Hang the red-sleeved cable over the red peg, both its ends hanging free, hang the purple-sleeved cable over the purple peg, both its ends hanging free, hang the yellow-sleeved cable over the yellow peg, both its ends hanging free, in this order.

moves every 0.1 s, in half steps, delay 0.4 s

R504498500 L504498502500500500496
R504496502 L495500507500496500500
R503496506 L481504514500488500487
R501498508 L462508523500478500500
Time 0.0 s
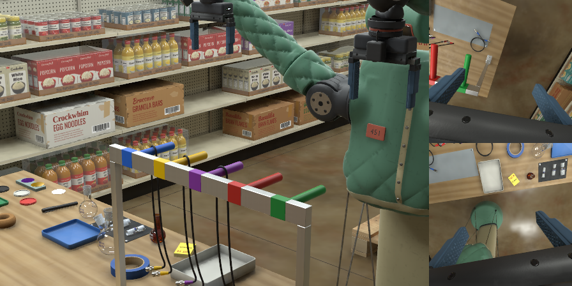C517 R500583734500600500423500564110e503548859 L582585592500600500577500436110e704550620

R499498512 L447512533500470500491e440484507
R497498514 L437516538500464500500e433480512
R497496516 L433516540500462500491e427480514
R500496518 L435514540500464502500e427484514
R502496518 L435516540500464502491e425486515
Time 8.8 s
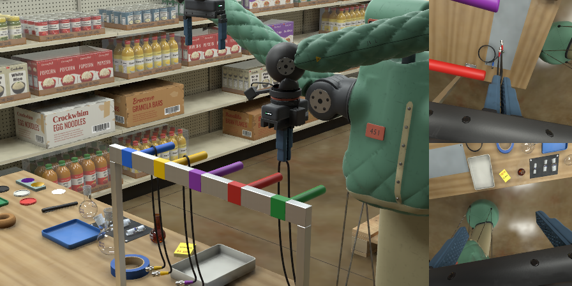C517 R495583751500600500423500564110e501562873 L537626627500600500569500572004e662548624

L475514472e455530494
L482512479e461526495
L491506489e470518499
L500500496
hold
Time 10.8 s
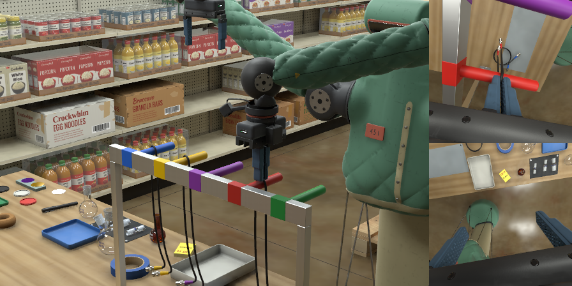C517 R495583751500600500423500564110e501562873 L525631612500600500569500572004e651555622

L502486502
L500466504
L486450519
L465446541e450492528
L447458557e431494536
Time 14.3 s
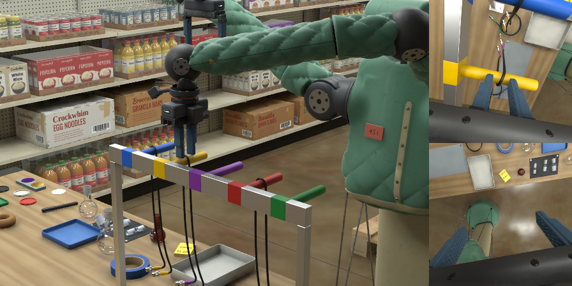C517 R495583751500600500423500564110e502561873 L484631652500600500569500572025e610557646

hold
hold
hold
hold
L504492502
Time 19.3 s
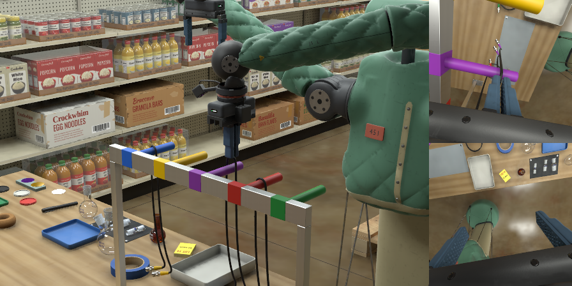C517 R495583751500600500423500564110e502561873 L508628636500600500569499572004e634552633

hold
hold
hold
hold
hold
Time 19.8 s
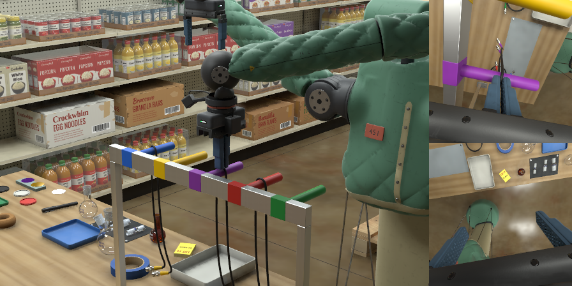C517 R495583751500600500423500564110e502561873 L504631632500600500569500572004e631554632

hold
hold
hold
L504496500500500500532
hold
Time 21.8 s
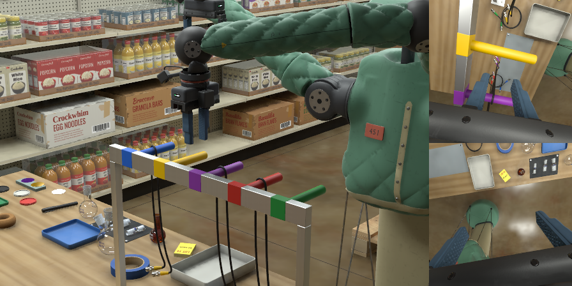C517 R494583751500600500423500564110e502561873 L484620651501600500569499572036e612554648

L443508561e423548559
L460510544e439550540
L482506522e460544520
hold
L506496497
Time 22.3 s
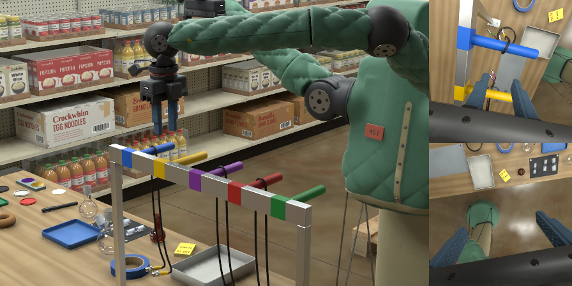C517 R495583752500600500423500564110e502561873 L466620669501600500569500572036e594560662

hold
hold
hold
hold
L502498500
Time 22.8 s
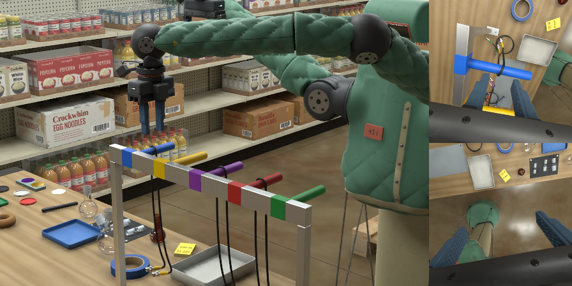C517 R495583751500600500423500564110e502561872 L463621672500600500569500572036e591563663

hold
hold
hold
hold
L504516502500500500492
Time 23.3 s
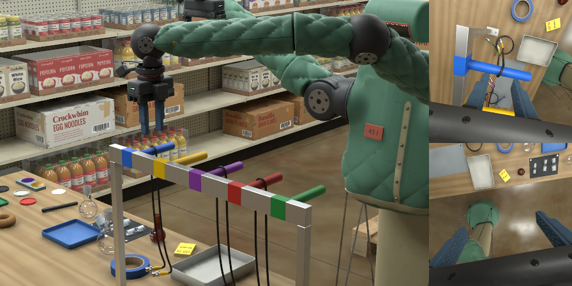C517 R495583751500600500423500564110e502561872 L463622672500600500569500572036e591563664

L504534502500500500489
L504538500
L504528500
L506520499
L506512501
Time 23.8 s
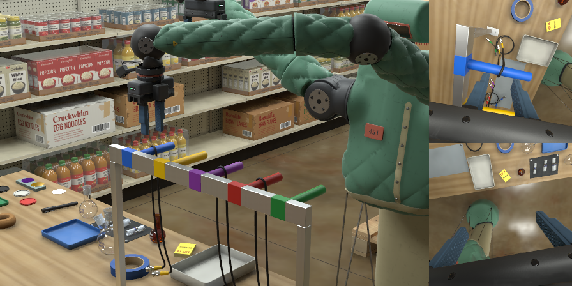C517 R495583751500600500423500564110e502561872 L463624672500600500569500572031e590565663

L506504501
L504500502
hold
L504498500500500502475
hold
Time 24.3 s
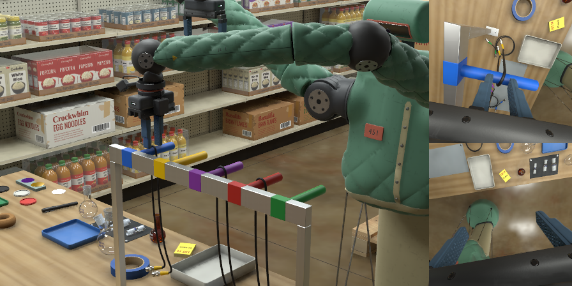C517 R495583751500600500423500564110e502561873 L463631672500600500569500572025e590566661

L504498500
Le478516518
hold
hold
hold
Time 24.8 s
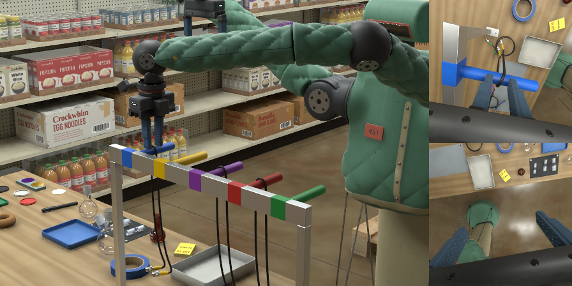C517 R495583751500600500423500564110e502561872 L463631672500600500569500572016e591566660

L504490502
L504482502
L504470500
L504466500
L506474499
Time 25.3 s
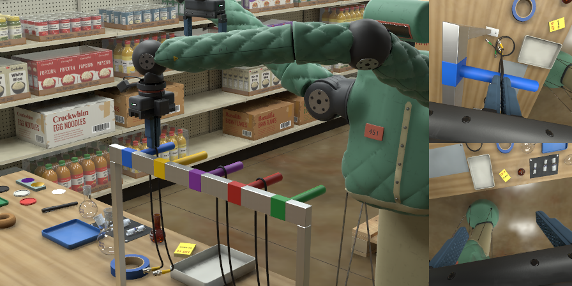C517 R495583751500600500423500564110e502561872 L463631672500600500569500572004e591566662

hold
L504496500
hold
hold
hold
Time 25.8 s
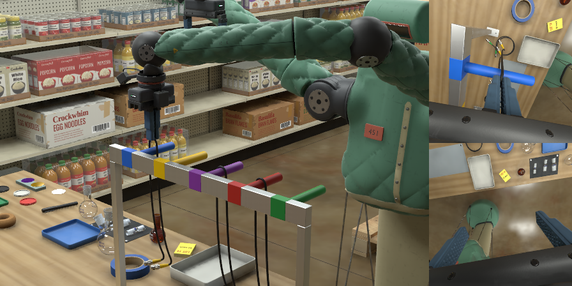C517 R495583751500600500423500564110e502561872 L463626672500600500569500572004e591564662

L515496511
L524496520
L533494527
L537496533e502492504
L542496540e506486503
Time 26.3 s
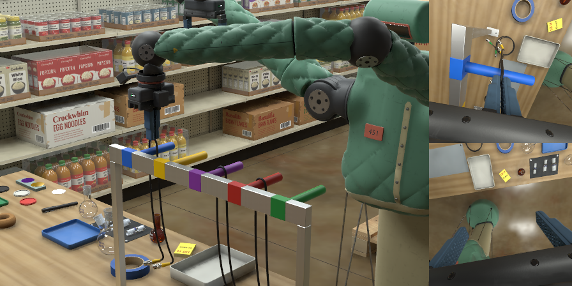C517 R495583751500600500423500564110e502561872 L463626672500600500569500572004e592564662

L548496546e510484501
L558496543e518480494
L567496534e527478490
L573496526e531480485
L576496521e532482481
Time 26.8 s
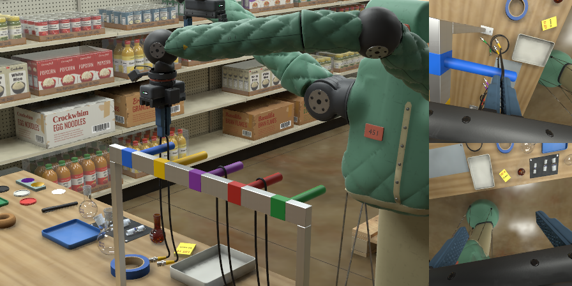C517 R495583751500600500423500564110e502561872 L471626681499600500569501572004e599556660

L573496512e532484479
L566496498e530488479
L555496481
L545496468
L530496451
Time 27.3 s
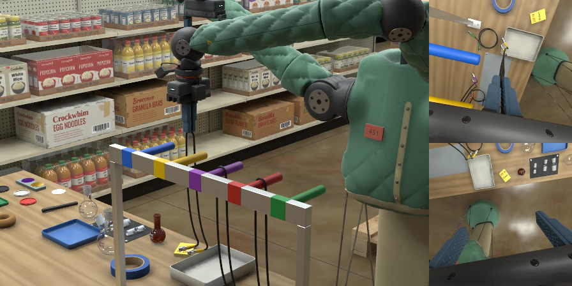C517 R495583751500600500423500564110e502561872 L490626689499600500569501572004e612546655

L513498439
L498498432e490526481
L486496429e481528488
L478496432e473532490
L472498432
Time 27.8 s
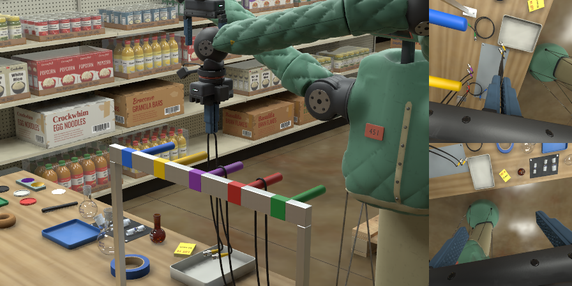C517 R495583751500600500423500564110e502561872 L499626681499600500569500572004e621546647

L465500441
L461502449
L462510457e448542507
L467516465e451540508
L473518472e455538508
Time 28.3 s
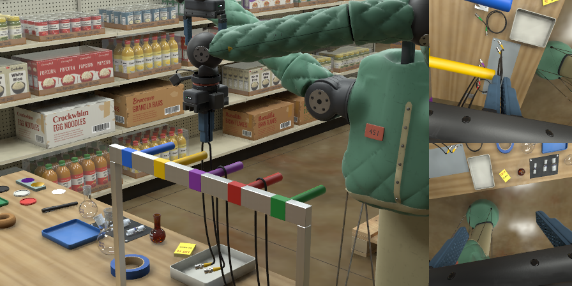C517 R495583751500600500423500564110e502561873 L494626663500600501569500572004e618552644

L484514477
L493506487
hold
hold
hold
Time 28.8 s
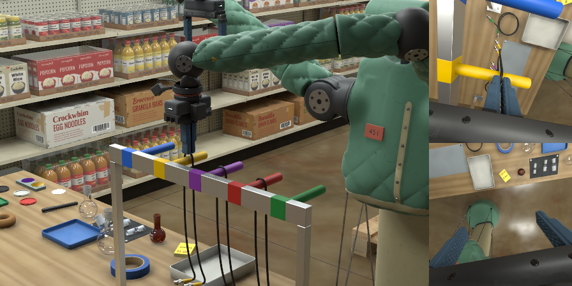C517 R495583751500600500423500564110e502561873 L484630653500600500569500572004e611559644

hold
hold
hold
hold
hold
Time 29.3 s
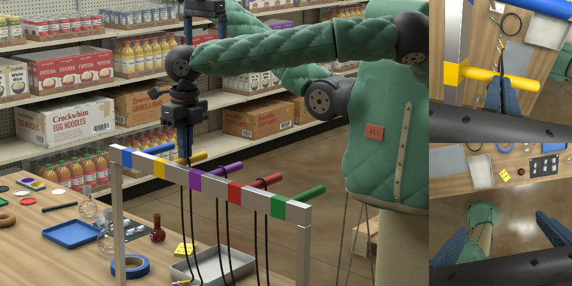C517 R495583751500600500423500564110e502561873 L483631652500600500569500572004e610559644

hold
hold
L504496502500500500532
hold
hold
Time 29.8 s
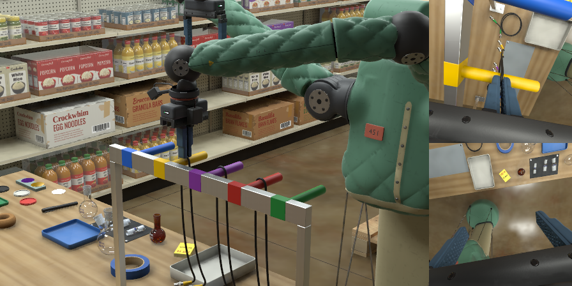C517 R495583751500600500423500564110e502561873 L483631652500600500569500572004e610559644

hold
hold
hold
L504494500500500500505
L504478500
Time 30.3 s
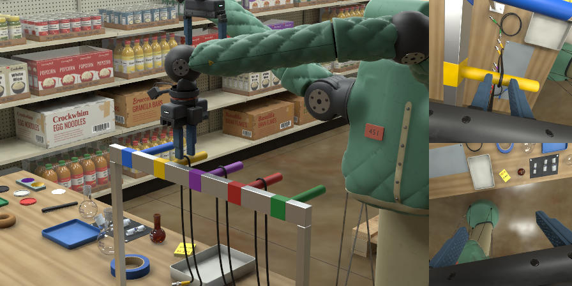C517 R495583751500600500423500564110e502561873 L483631652500600500569500572036e610559644

L506456501500500500512
L513430507
L522414518500500500511e500476522
L537420535e512466521
L555432551500500500506e525462514
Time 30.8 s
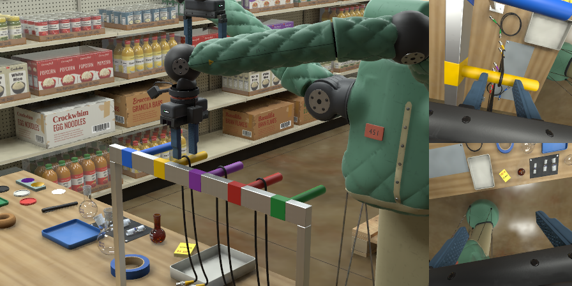C517 R495583751500600500423500564110e502561873 L483628652500600500569500572051e611558644

L566450560e533464507
L570460566e535466507
L564470561e529472506
L553478550e519482506
L540482539
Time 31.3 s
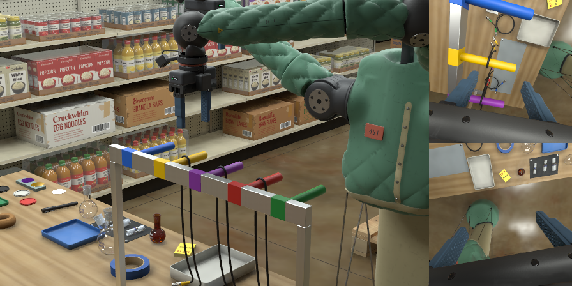C517 R495583752500600500423500564110e502561873 L492610660500600500569500572070e621546648

L529486528
L518490517
hold
hold
hold
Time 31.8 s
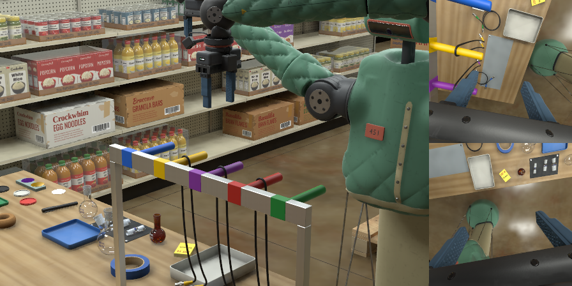C517 R495583751500600500423500564110e502561872 L505604674500600500569500572070e630538649

hold
hold
L506496499
hold
hold
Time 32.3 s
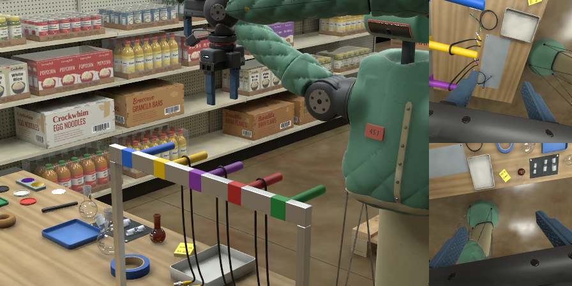C517 R495583751500600500423500564110e502561872 L506604675500600500569500572070e630538649

L504496500
hold
hold
hold
hold
hold
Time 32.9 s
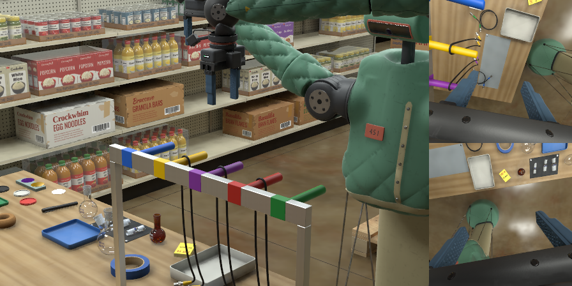C517 R495583751500600500423500564110e502561873 L506603675500600500569500572070e631538649

hold
hold
hold
hold
hold
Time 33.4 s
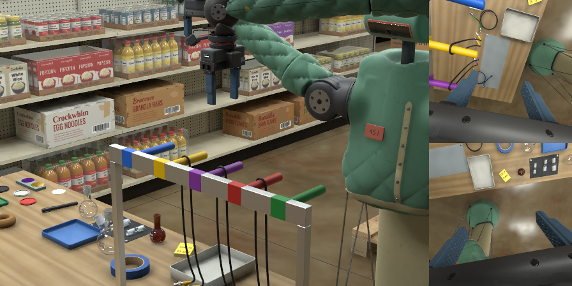C517 R495583751500600500423500564110e502561873 L506603675500600500569500572070e631538649

done
